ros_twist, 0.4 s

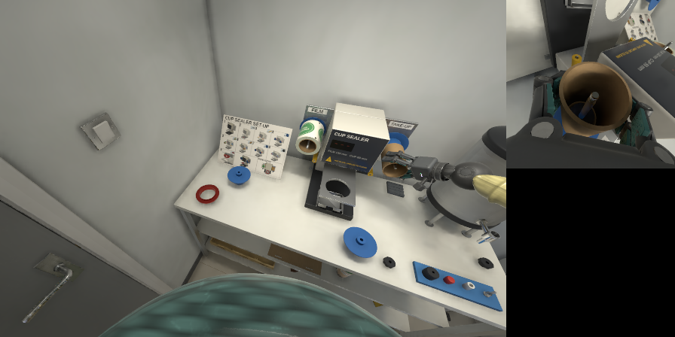R 730 -532 293, 73 44 -53, 18 62 76, 80. Base. Camera 131 4 841, 70 5 -72, 7 -100 0

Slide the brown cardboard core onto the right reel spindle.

twist: {linear: {x: 0.007, y: -0.002, z: 0.000}, angular: {x: 0.00, y: 0.00, z: 0.00}}
gripper: {position: 0.079}
cmd_vel: {linear: {x: 0.000, y: 0.000}, angular: {z: 0.000}}
